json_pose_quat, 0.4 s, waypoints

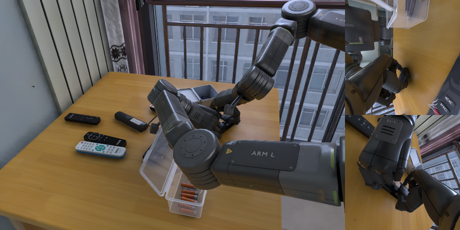R 481 -83 31, -2 -25 -97, 99 -15 2, 20, tips 17 22 107, 17 69 109, 6 45 65, -10 42 57, -21 41 52. L 492 -18 12, -12 -64 -76, 98 -18 0, 17, tips 12 -25 124, 14 -69 125, 7 -45 62, -10 -43 56, -22 -42 51. Base. Camera 174 596 573, 51 -64 -58, -81 -59 -5
{"right": {"position": [0.481, -0.083, 0.031], "rotation": [0.087, 0.753, 0.646, -0.088], "gripper": 0.020, "thumb": [0.017, 0.022, 0.107], "index": [0.017, 0.069, 0.109], "middle": [0.006, 0.045, 0.065], "ring": [-0.010, 0.042, 0.057], "little": [-0.021, 0.041, 0.052]}, "left": {"position": [0.492, -0.018, 0.012], "rotation": [0.223, 0.719, 0.602, -0.267], "gripper": 0.017, "thumb": [0.012, -0.025, 0.124], "index": [0.014, -0.069, 0.125], "middle": [0.007, -0.045, 0.062], "ring": [-0.010, -0.043, 0.056], "little": [-0.022, -0.042, 0.051]}, "base": [0.000, 0.000, 0.000]}

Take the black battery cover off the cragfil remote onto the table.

{"right": {"position": [0.474, -0.133, 0.030], "rotation": [0.087, 0.753, 0.646, -0.089], "gripper": 0.004, "thumb": [0.017, 0.027, 0.105], "index": [0.018, 0.063, 0.106], "middle": [0.006, 0.045, 0.064]}, "left": {"position": [0.491, -0.019, 0.007], "rotation": [0.221, 0.720, 0.603, -0.263], "gripper": 0.002, "thumb": [0.020, -0.065, 0.107], "index": [0.022, -0.029, 0.106], "middle": [0.007, -0.044, 0.063], "ring": [-0.010, -0.043, 0.055]}}
